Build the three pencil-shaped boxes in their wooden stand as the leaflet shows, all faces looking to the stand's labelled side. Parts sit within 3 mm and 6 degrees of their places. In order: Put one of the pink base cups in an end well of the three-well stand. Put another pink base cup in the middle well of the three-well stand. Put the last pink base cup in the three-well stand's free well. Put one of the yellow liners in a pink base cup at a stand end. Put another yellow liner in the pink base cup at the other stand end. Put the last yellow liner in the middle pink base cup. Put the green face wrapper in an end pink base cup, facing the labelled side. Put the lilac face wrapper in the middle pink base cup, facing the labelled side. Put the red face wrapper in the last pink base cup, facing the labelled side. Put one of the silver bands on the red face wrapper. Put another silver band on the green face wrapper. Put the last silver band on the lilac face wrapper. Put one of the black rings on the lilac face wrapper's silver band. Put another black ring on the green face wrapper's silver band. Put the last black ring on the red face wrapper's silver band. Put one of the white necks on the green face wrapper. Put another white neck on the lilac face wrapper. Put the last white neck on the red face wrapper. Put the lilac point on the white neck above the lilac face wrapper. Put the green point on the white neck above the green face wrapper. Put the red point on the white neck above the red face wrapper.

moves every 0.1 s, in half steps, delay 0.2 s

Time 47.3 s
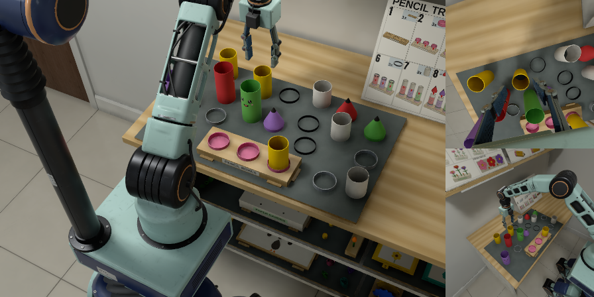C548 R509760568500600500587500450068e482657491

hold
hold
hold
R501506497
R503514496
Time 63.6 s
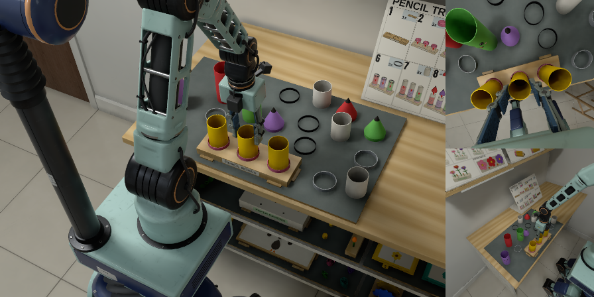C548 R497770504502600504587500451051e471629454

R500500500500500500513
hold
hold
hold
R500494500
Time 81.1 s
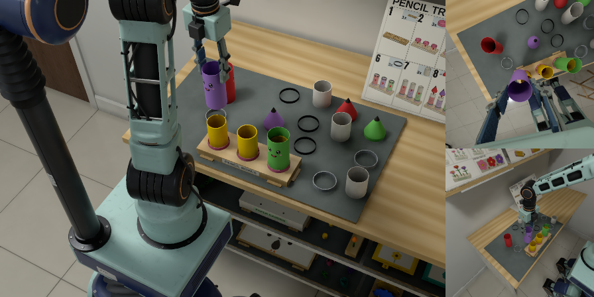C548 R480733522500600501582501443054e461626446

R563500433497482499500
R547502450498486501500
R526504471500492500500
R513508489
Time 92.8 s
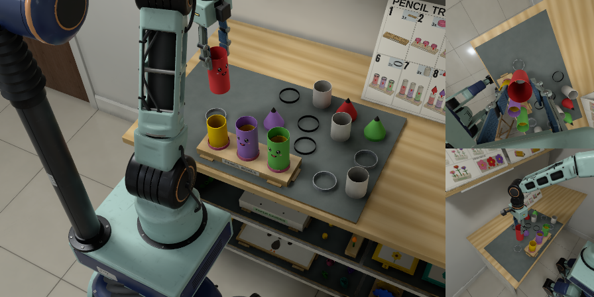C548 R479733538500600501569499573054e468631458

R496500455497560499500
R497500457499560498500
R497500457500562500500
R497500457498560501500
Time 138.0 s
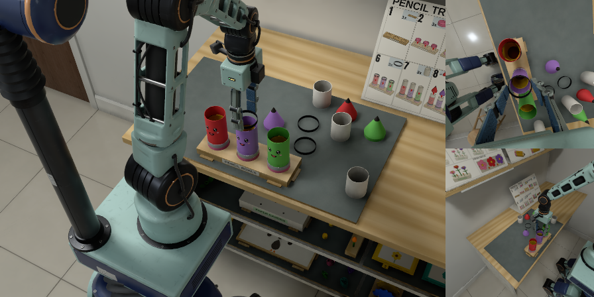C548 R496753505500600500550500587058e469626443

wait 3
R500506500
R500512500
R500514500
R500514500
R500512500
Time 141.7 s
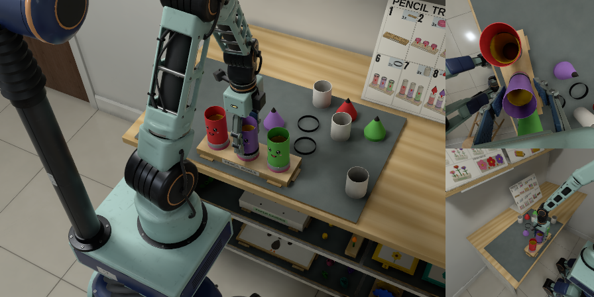C548 R496772505500600500550500587072e480632457

R511418508498502501503
R524444517498508501500
R545468532498514501500
R565488546500518500500
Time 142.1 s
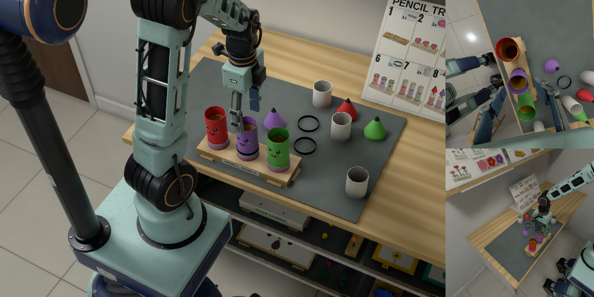C548 R498753506500600500551500586075e471627445

R578500555500522500500
R584506557500526500500
R585518559500526500500
R578536555502522499500
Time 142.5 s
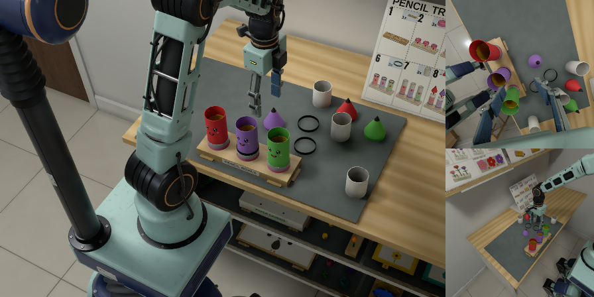C548 R512750516500600500563500578075e477629450

R574554550501522497500
R565566546501520497500
R558578540501518497500
R547586532502514499500
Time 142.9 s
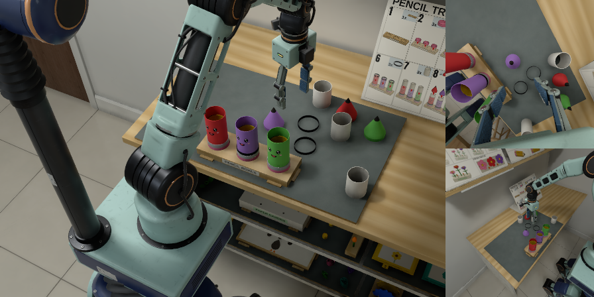C548 R529759527499600499576501565075e490639463

R531578522504510498500
R515562513
R504542504
R501524502
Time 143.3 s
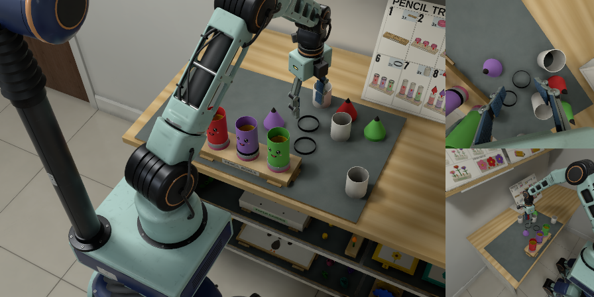C548 R538776533499600500582501558075e501652474

R500512500
hold
R500502500
R500502500
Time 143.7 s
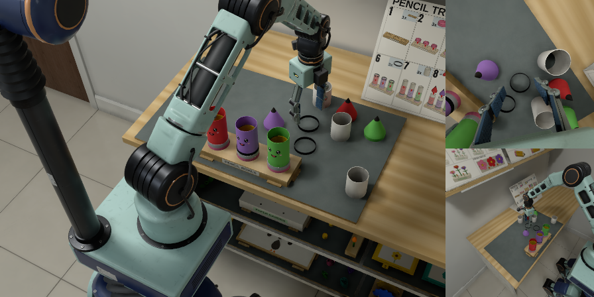C548 R539781533500600500581500558075e502655476

hold
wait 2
R502506499
R504514498
R504528498
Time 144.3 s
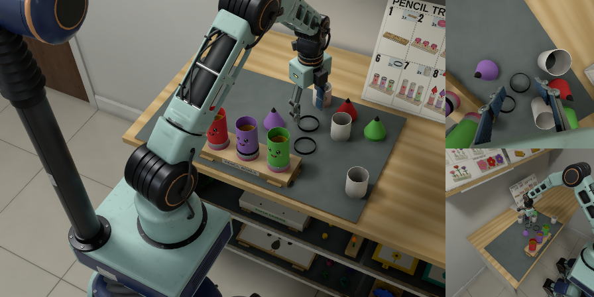C548 R539781533500600500581500558075e502655476

R502536499
R500530500
R498520501
R500510500
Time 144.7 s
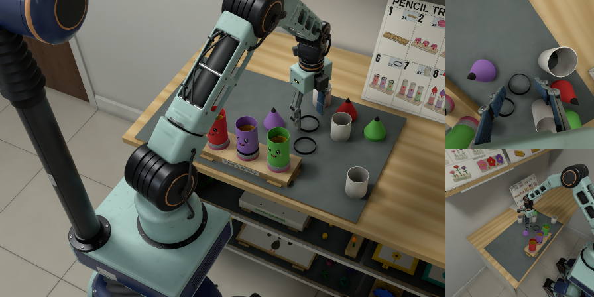C548 R539786533500600500581500558075e504658478

hold
hold
R498500501500500500480
R498500501
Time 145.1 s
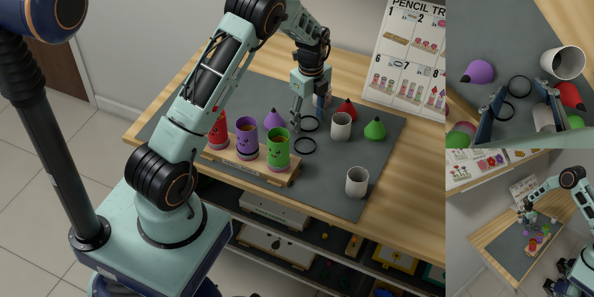C548 R539789533500600500581500558075e505659479

hold
hold
hold
hold
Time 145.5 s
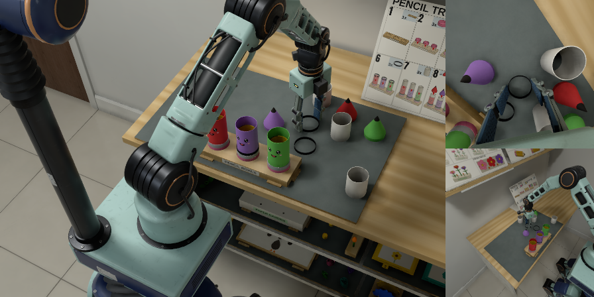C548 R539789533500600500581500558058e505659479

R500500500500500500496
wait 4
R500488500
R500472500
R499444498
R497418495
R490404480498494501500
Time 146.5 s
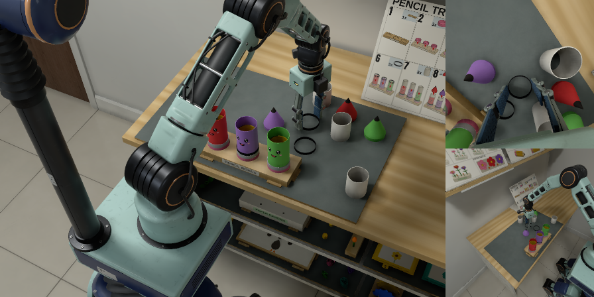C548 R539787533500600500581500558058e504658478

R481402467498490501500
R472414453498486501500
R466418441498482501500
R462426436498478501500
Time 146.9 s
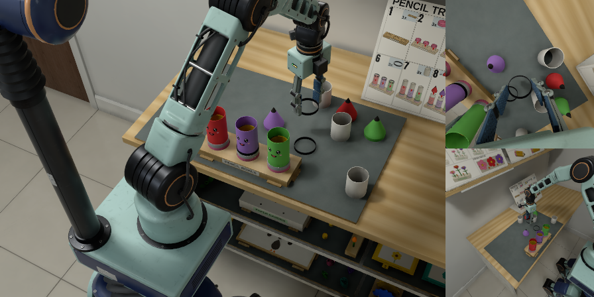C548 R537767529501600501579499561058e498646469

R460430433498478501500
R456446424499476503500
R452462417499474503500
R452480417498474501500
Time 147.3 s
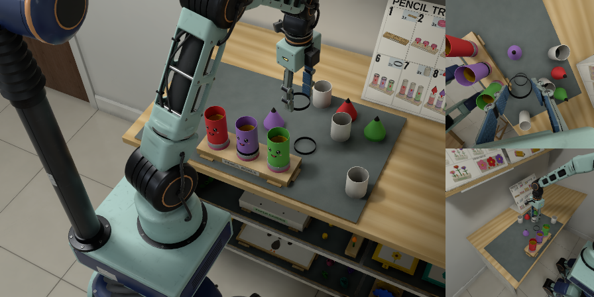C548 R529751516501600501569499572058e487634454

R454494425496476502500
R467506443496482502500
R480514463498488501500
R489526483
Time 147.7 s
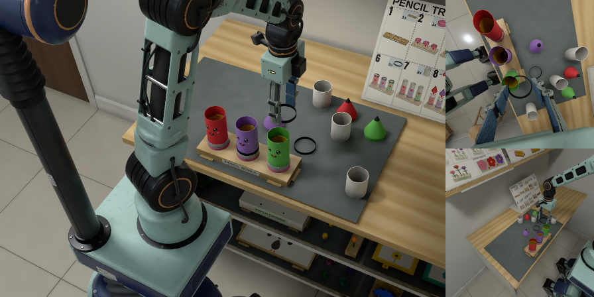C548 R518745498501600501555499584058e473626441

R495532494
R500528500
R500516500
R500508500
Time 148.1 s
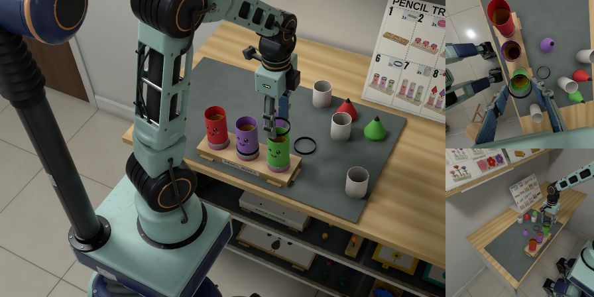C548 R515750493500600500550500587058e472626440

R500504500
R500502500
hold
hold
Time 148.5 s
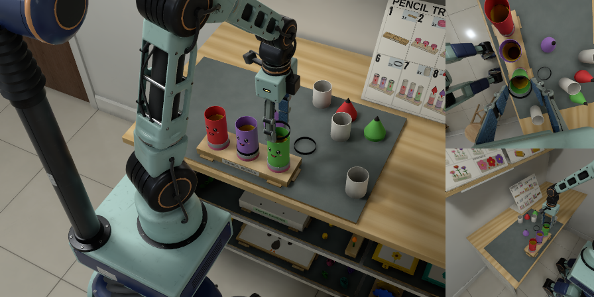C548 R515753493500600500550500587058e474626441

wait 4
R500504500
R500510500
R500512500
R502510499
R502510499
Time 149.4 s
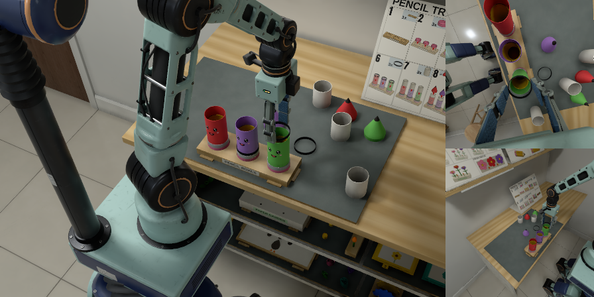C548 R515754493500600500550500586058e474627441

R500510500
R500508500
R500508500
hold
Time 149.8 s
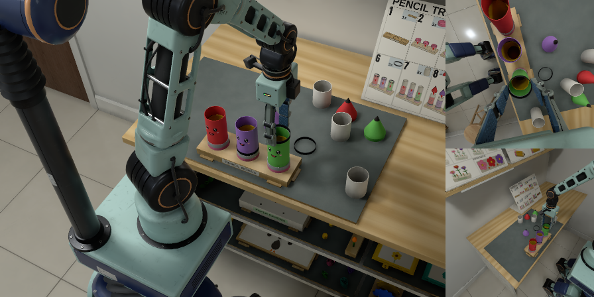C548 R516756493500600500550500587058e476627442

hold
hold
R500508500
R500518500
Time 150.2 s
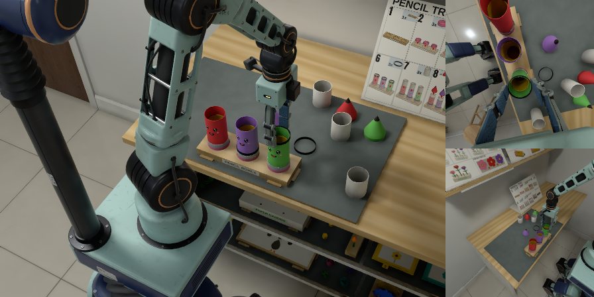C548 R516757493500600500550500587058e476627443

R500528500
R500536500
R500548500
R498552501
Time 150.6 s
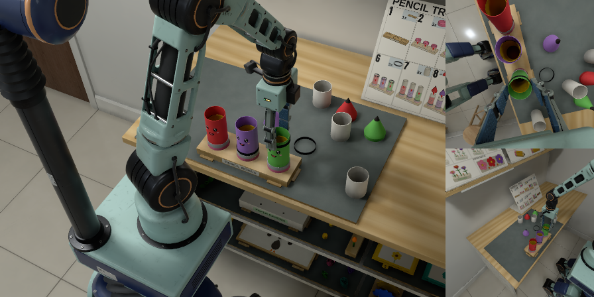C548 R516761493500600500550500586058e479628444

R498548501
R500544500
R500536500
R500528500
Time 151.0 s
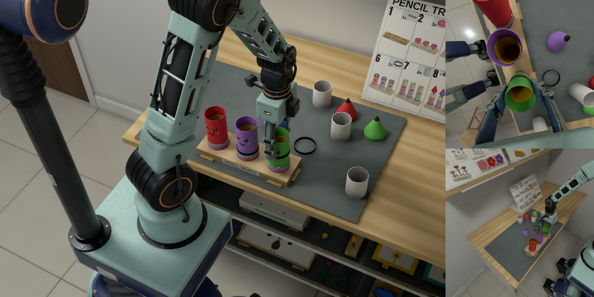C548 R516771493500600500550500587058e485632450

R500520500
R499512498
R500506500
hold
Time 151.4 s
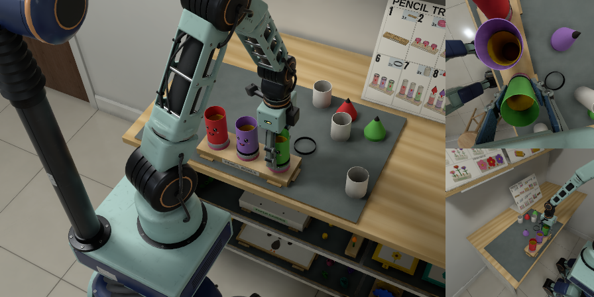C548 R516778493500600500550500587058e489634454

hold
R500502500500500500513
hold
hold
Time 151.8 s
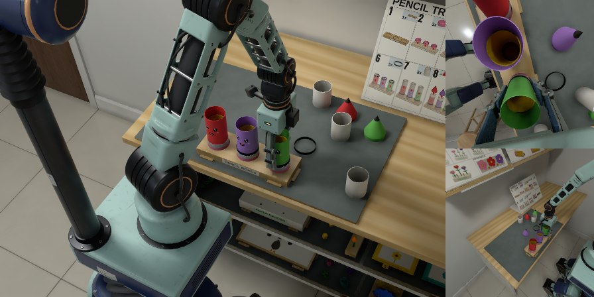C548 R516779493501600500550500587058e489635454

hold
R500492500
R500482500
R500458500
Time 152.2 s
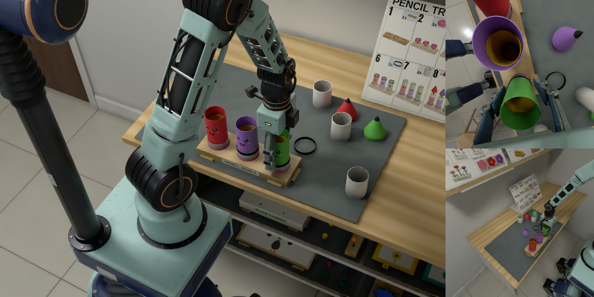C548 R516779493501600500550500587072e489635454

R500428500
R501408502
R503404501
R505416506498508501503
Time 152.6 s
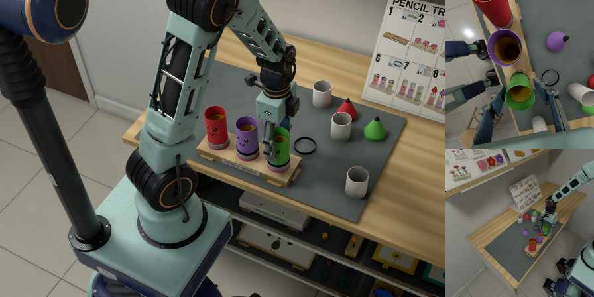C548 R516767493501600500550499586072e484631448

R510440511498518501500
R520468522499532503500
R530488530501544502500
R537498535500554500500
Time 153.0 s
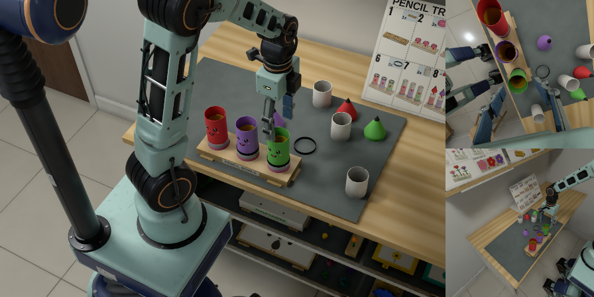C548 R517751495501600500558500581075e474627441

R537500540500558500500
R539500539500560500500
R539500539500560500500
R537510538500558500500
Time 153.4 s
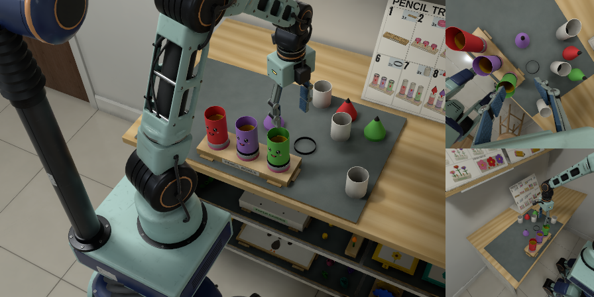C548 R525750503500600500586500552075e480629446

R533524535499554498500
R528544529501544497500
R520570519502530499500
R512586510502518499500
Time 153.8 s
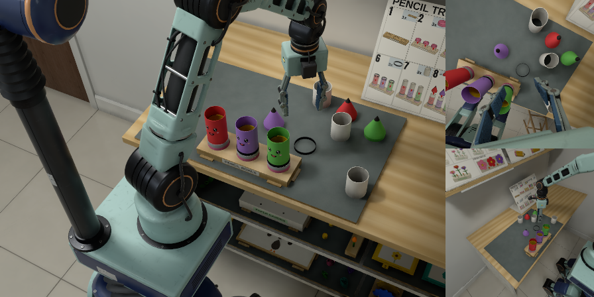C548 R533754510500600499599500512075e486633454

R504594504
R499584503
R500566500502500499500
R499542498
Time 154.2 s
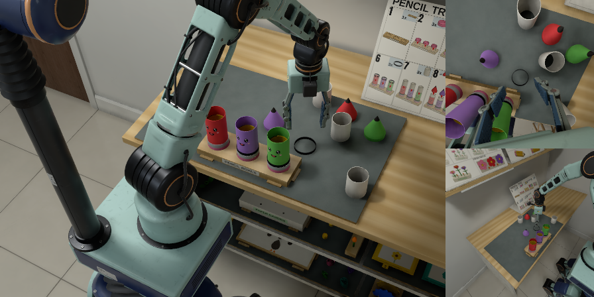C548 R535772512500600499600500501075e494641463

R499524498
R500512500
R500506500
hold
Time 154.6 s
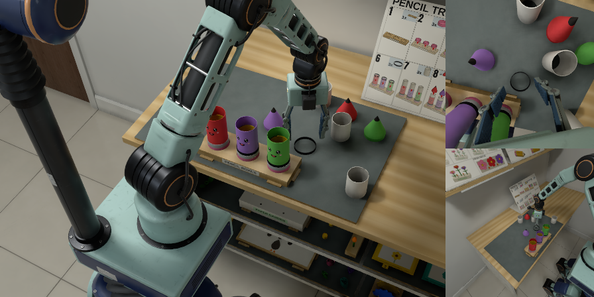C548 R535781512500600500600500500075e498645467

hold
R500500500
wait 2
R500506500
R502514499
R503526501
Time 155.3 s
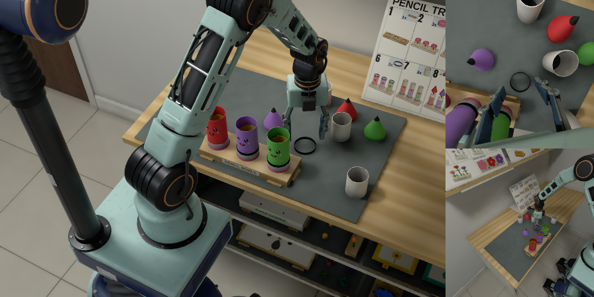C548 R535781512500600500600500500075e498645467

R503534501
R500532500
R499520498
R498510501
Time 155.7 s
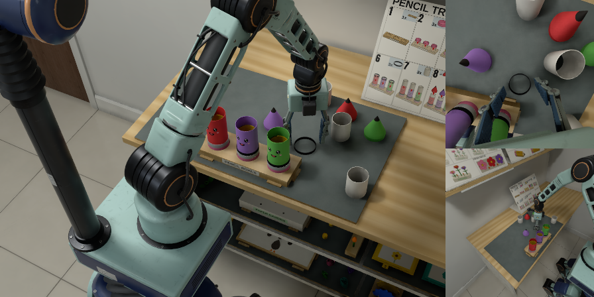C548 R535786512500600500600500501075e500648469

hold
R500500500
R499500498500500500480
R500500500
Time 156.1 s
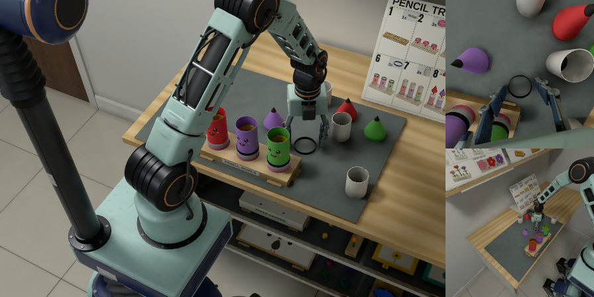C548 R535789513500600500600500501075e501650471

hold
R500500500
hold
hold
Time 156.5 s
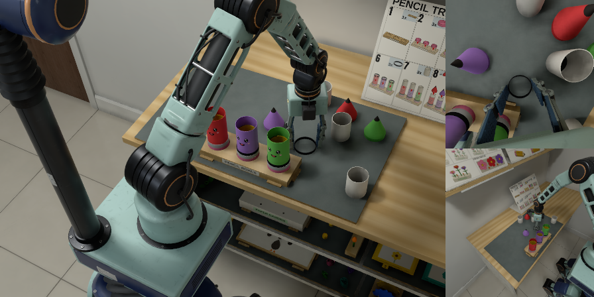C548 R535789513500600500600500501059e501650471

R500500500500500500495
hold
hold
hold
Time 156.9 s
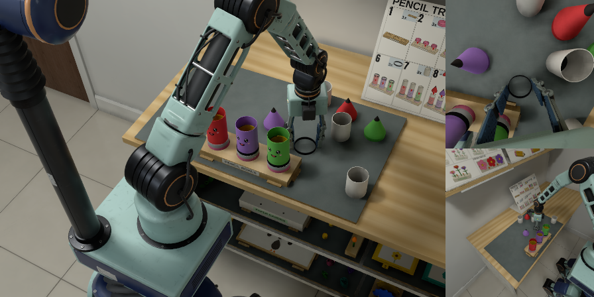C548 R535789512500600500600500501059e501650471

hold
R500486500
R500468500
R500438500
R498412501
R489396501498494501500
